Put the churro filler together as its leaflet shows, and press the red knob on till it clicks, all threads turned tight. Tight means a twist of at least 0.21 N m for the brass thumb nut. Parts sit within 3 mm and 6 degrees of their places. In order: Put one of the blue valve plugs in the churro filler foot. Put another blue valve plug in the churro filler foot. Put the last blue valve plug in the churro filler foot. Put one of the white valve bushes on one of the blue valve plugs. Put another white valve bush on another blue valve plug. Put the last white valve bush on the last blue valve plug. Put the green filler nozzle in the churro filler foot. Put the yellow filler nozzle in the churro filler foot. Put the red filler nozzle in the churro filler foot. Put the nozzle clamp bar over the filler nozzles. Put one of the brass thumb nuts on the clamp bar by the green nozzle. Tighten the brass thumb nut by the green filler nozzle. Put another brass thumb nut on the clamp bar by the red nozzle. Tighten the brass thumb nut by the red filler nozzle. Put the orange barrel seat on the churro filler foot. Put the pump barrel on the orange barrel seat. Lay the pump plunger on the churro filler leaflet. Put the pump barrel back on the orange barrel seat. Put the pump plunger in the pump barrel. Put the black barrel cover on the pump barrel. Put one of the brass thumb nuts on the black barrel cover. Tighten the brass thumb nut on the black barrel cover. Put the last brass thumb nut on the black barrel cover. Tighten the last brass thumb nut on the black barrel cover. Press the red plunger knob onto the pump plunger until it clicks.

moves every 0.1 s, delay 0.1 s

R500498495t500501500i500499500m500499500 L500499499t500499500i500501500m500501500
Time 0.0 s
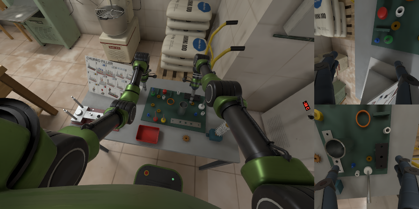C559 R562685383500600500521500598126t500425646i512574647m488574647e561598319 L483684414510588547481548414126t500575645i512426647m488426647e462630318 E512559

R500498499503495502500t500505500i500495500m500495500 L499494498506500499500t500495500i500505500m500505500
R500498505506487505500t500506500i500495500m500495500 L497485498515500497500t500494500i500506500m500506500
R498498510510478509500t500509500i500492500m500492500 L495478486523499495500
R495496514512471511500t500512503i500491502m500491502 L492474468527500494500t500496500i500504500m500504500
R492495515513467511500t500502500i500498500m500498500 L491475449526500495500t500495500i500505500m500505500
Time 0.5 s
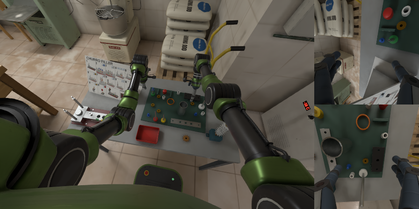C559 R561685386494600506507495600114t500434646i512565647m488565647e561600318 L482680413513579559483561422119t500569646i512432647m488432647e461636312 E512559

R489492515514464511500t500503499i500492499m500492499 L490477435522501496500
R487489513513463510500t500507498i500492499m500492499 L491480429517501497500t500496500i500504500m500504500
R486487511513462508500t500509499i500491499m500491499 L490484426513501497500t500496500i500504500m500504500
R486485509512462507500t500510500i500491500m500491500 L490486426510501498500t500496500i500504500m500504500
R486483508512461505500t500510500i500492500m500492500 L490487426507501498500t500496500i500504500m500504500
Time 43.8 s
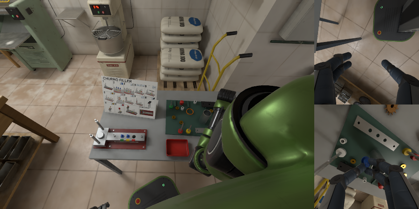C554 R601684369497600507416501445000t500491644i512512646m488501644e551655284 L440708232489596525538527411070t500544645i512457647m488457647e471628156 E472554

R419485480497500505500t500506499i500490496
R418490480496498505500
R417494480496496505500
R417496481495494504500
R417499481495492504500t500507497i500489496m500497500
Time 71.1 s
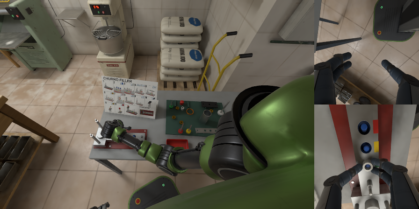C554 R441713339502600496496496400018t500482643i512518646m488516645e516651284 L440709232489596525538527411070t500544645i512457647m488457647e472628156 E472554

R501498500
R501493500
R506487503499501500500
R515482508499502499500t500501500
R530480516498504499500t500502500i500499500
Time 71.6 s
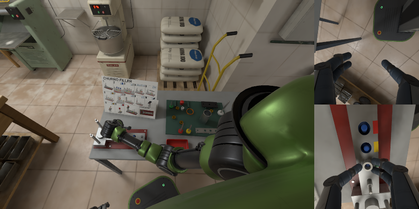C554 R441711339502600496496496400020t500481643i512519646m488517645e516651284 L440708232489596525538527411070t500544645i512457647m488457647e472628156 E472554

R545479525498507498500
R560480533498510499500t500501500i500500499m500495498
R569481538499512500500t500498501i500502500m500498499
R573482540499513500500t500496502i500503501m500503501
R575484540499514500500t500495502i500503501m500504501
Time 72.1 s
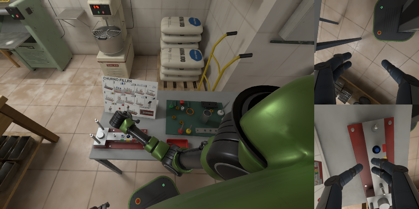C554 R458704349502600493487494401019t500483643i512519645m488518645e524653284 L440708232489596525538527411070t500544645i512457647m488457647e472628156 E472554

R576486541499514500500t500495501i500503501m500504501
R577489541499515500500i500502500
R577493541499515500500i500502500
R578495542500515500500t500499500m500501500
R578498542500514500500m500501500
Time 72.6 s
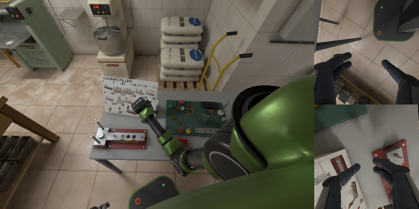C554 R487699365500600491468491406029t500477645i512523647m488522646e532654284 L440708232489596525538527411070t500544645i512457647m488457647e471628156 E472554

R578501542500514500500
R577504542500513501500
R577507542500513501500
R576510541500512500500
R575513540500511500500
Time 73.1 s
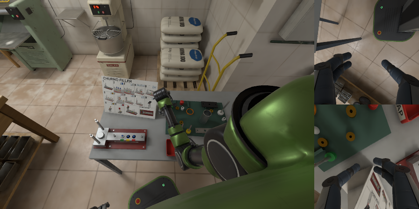C554 R517699381497599490451490413030t500476645i512523647m488523646e537654290 L440708232489596525538527411070t500544645i512457647m488457647e471628156 E472554

R571514538501509500500
R566514535501508500500
R558513530501507500500
R549511526502505500500
R538510519502504500500
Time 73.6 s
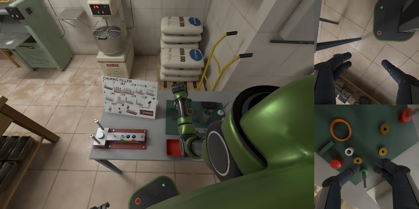C554 R544705395494599491440489420030t500476645i512523647m488523646e542651300 L440708232489596525538527411070t500544645i512457647m488457647e471628156 E472554

R526510513
R515509507
hold
hold
hold
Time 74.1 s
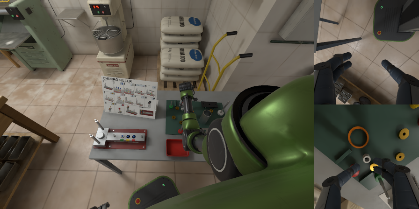C554 R555709401494600492438490422030t500476645i512523647m488523646e545649305 L440708232489596525538527411070t500544645i512457647m488457647e471628156 E472554

hold
hold
hold
R499499499
R498499499
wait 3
R500499499
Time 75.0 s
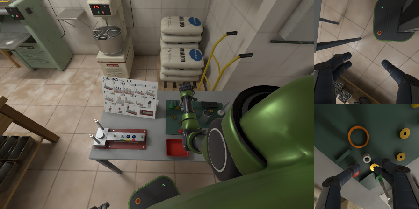C554 R555709401494600492438490422030t500476645i512523647m488523646e545649305 L440708232489596525538527411070t500544645i512457647m488457647e471628156 E472554

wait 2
R500507498501496500500
R500516497501493500500
R500522497500492500500
R500523497500494500500
R500518498
R500512499
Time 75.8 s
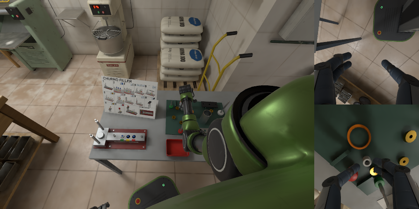C554 R555714401495600492443491419030t500476645i512523647m488523646e545649305 L440708232489596525538527411070t500544645i512457647m488457647e471628156 E472554

R500506499
hold
hold
Rt500503500i500496500m500496500
Rt500504500i500495500m500495500
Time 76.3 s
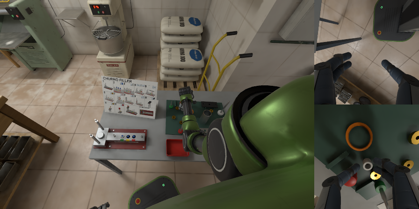C554 R555718400495600492444491417030t500476645i512523647m488523646e545649305 L440708232489596525538527411070t500544645i512457647m488457647e471628156 E472554

Ri500495500
Rt500504500i500495500m500495500
Rt500504500i500495500m500495500
Rt500504500i500495500m500495500
Rt500499500i500495500m500498500
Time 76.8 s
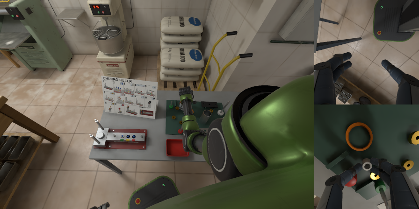C554 R555718400495600492444491417018t500482645i512516647m488516647e545649305 L440708232489596525538527411070t500544645i512457647m488457647e471628156 E472554

Rt500503499i500498499m500498499
Rt500508497i500496498m500495498
hold
Ri500496498
Ri500495498m500494498
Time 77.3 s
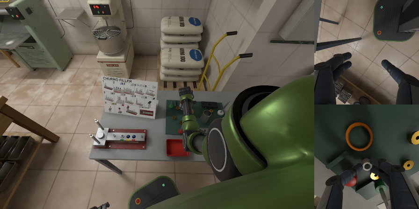C554 R555718400495600492444491417015t500483645i512515647m488515647e545649305 L440708232489596525538527411070t500544645i512457647m488457647e471628156 E472554

hold
hold
R499495499
R498489499
R493481496498499500500
R486476491496498500500
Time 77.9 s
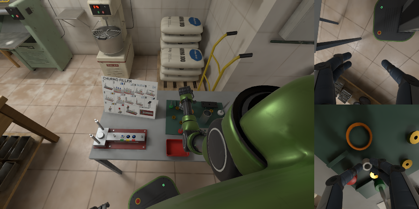C554 R554716400495600493444491417015t500483645i512515646m488515647e545649304 L440708232489596525538527411070t500544645i512457647m488457647e471628156 E472554

R472472483496496500500
R458471474496495500500
R445471467496494500500
R437472462497493500500t500507498i500494498m500493498
R433474459497492500500t500508497i500493498m500492497
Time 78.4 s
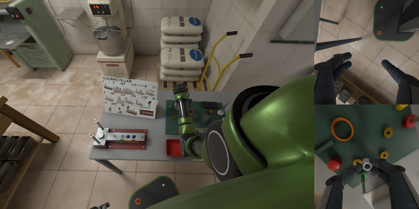C554 R541706393496599487449487415015t500483645i512515646m488515647e542651300 L440708232489596525538527411070t500544645i512457647m488457647e471628156 E472554

R431477457498491499500t500509497i500492498
R430480457498490500500m500492497
R429484456498489500500i500493497
R429488456499488500500t500509497
R429490456499488500500
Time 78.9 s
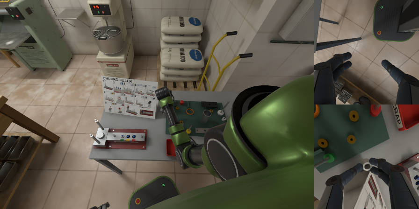C554 R514698377498599485460485409014t500483645i512514646m488515646e537654290 L440708232489596525538527411070t500544645i512457647m488457647e471628156 E472554

R429494455500487500500
R428497455500487501500
R428501455501487501500
R429504455501487501500
R431507455501487501500
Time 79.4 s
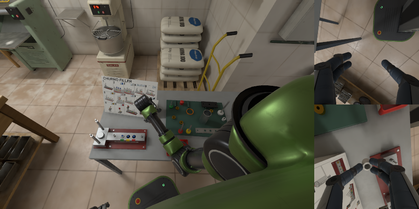C554 R485696360501599486477486404014t500483645i512514646m488515646e533654284 L440708232489596525538527411070t500544645i512457647m488457647e471628156 E472554

R433509457501488502500
R438510460500489502500
R444510464500491502500
R453510469501493502500
R461509474501495503500
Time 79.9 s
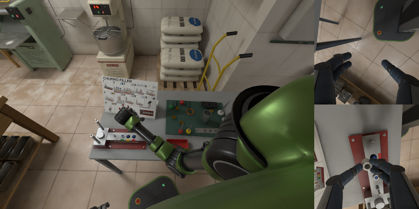C554 R461700344503599487492487401014t500483645i512514646m488515646e527654283 L440708232489596525538527411070t500544645i512457647m488457647e471628156 E472554

R473509482501496503500t500507497i500494498m500493497
R483510488t500506499i500496499m500494498
R492508494
Rt500506498
hold
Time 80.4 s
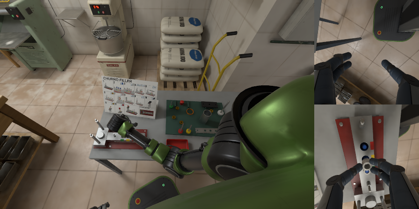C554 R451704339501599488496488401015t500483645i512515646m488515646e523653282 L440709232489596525538527411070t500544645i512457647m488457647e472628156 E472554

hold
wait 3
R502500500
hold
hold
hold
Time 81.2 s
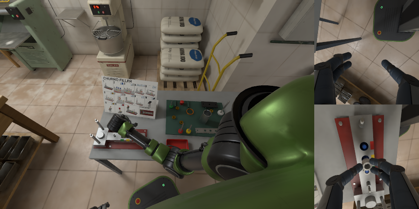C554 R451704339500599488496488401015t500483645i512515647m488515646e523653282 L440709232489596525538527411070t500544645i512457647m488457647e472628156 E472554

R501505500
R501510500499500501500
R501513500
R501514500
R501514500
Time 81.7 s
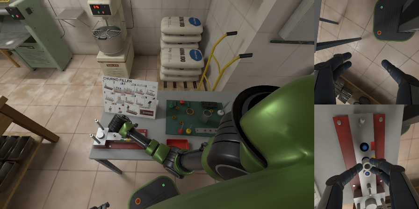C554 R451706339500599487496487401015t500483645i512515647m488515646e523653282 L440709232489596525538527411070t500544645i512457647m488457647e472628156 E472554

R501515499
R501514500
R501511500
R501507500i500494498
Rt500507498m500493498
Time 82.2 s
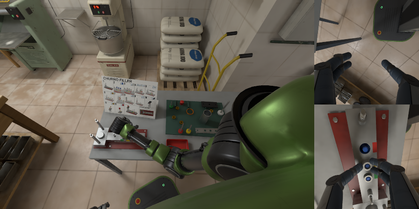C554 R451712339500599487496487401015t500483645i512515647m488515646e524653282 L440709232489596525538527411070t500544645i512457647m488457647e472628156 E472554

Rm500492497
Rt500507497i500492497m500491496
Rt500508497m500490496
R501502500
Rt500506499i500494498m500493498
Rt500502499i500498499m500498499
Rt500499500i500501500m500501500
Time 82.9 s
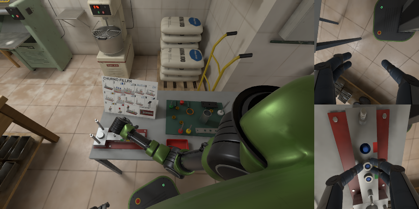C554 R451712339499599488496488401014t500484644i512515646m488516646e524653282 L440709232489596525538527411070t500544645i512457647m488457647e471628157 E472554

Rt500497500i500502500m500502500
Rt500496501i500503500m500502500
Rt500495501m500502500
hold
Rt500494501
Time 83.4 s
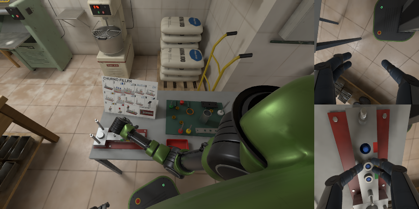C554 R451712339499599488496488401018t500483643i512519647m488519647e524653282 L440709232489596525538527411070t500544645i512457647m488457647e471628157 E472554

Rt500494501
hold
Rt500494502
hold
Rt500494502
Rt500494502
Rt500494502
R501501500
R501497500t500494502
R502491500t500494502
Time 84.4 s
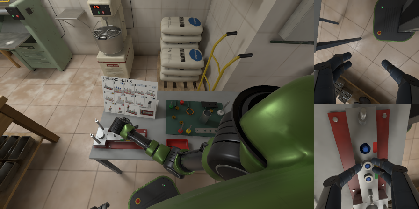C554 R451712339499599488496488401023t500480644i512519647m488520647e524653282 L440709232489596525538527411070t500544645i512457647m488457647e471628157 E472554

R508484501499502498500
R517476503498505497500t500501500i500502500m500501500
R534471506497509496500t500503500
R549468510497513496500
R563468512497517496500m500501500
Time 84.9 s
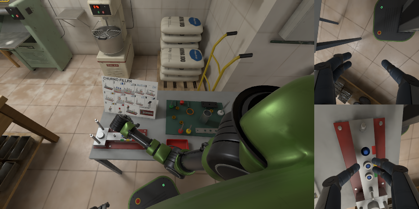C554 R456706339501599486492486401027t500476646i512521647m488521647e525654282 L440708232489596525538527411070t500544645i512457647m488457647e472628156 E472554

R571469514497520497500i500501500
R576471514497521497500t500499500
R578472515498522497500
R580474515498523497500
R580475515499523497500i500501500m500501500
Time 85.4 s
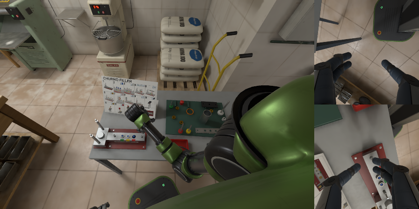C554 R482694345501598482467483407028t500477646i512522647m488521647e535655278 L440708232489596525538527411070t500544645i512457647m488457647e471628156 E472554

R581477515499523498500
R581478515499522498500t500499500
R582481516499521499500
R582482516500519499500
R582485516500517500500
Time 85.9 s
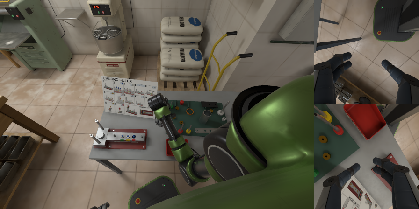C554 R513685351496598480440482422029t500476646i512523647m488522647e541656275 L440708232489596525538527411070t500544645i512457647m488457647e471628156 E472554

R583487516501516500500i500501500m500501500
R583489516502514500500
R583490516503512500500
R583492516504510500500
R584494517504509500500
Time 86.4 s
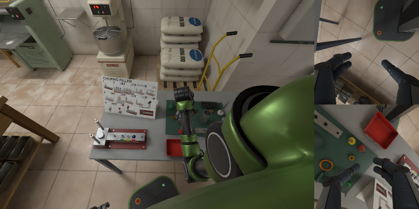C554 R545680357491598483425482436030t500476646i512523647m488523647e543656276 L440708232489596525538527411070t500544645i512457647m488457647e471628156 E472554

R584497517504507499500
R584499517505505498500
R584501517505503498500
R584502517505502498500
R584504518505502497500
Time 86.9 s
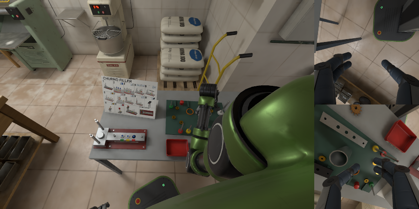C554 R577679363489599489420485442030t500476646i512523647m488523647e547655283 L440708232489596525538527411070t500544645i512457647m488457647e471628156 E472554

R583507518505501497500
R582512518505500497500
R581517517505499497500
R576526516504499496500
R570535514504499496500
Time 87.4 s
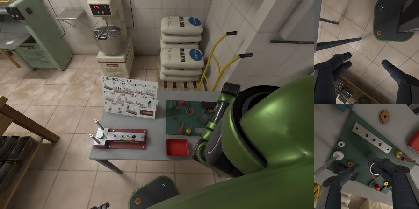C554 R609682370492599495419490443031t500476646i512523647m488523647e557652292 L440708232489596525538527411070t500544645i512457647m488457647e471628156 E472554

R556543512502499497500
R543548509
R528548507500499500500
R516545504499499501500
R508536502
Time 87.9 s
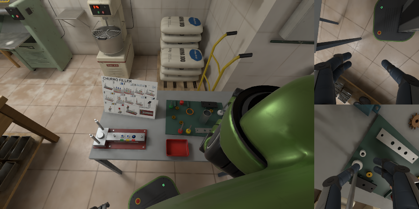C554 R630698374494600496419493442031t500476646i512523647m488523647e566649298 L440708232489596525538527411070t500544645i512457647m488457647e471628156 E472554

R503527500499500501500
R501516500
hold
hold
hold
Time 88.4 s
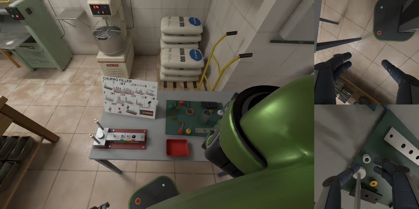C554 R633709374492600495419491442031t500476646i512523647m488523647e568647300 L440708232489596525538527411070t500544645i512457647m488457647e471628156 E472554

hold
hold
hold
R498498499
hold
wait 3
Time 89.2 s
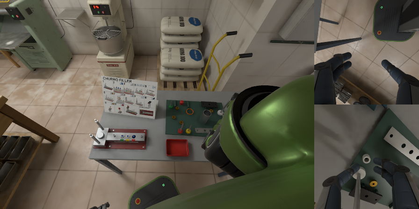C554 R632709374492600495419491442031t500476646i512523647m488523647e568648300 L440708232489596525538527411070t500544645i512457647m488457647e471628156 E472554

R498507499
R498516499
R498522499
R499522499
R499517500
R499512499
